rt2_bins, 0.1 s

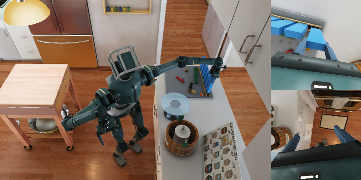R 390 -380 372, 42 0 -91, -32 -94 -15, 110. L 383 704 201, 0 0 -100, 75 -67 0, 54. Base. Camera 985 -680 1507, -53 43 -73, 64 77 0

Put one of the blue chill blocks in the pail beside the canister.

0 128 128 128 128 128 128 0 131 119 144 128 128 114 147 128 128 128
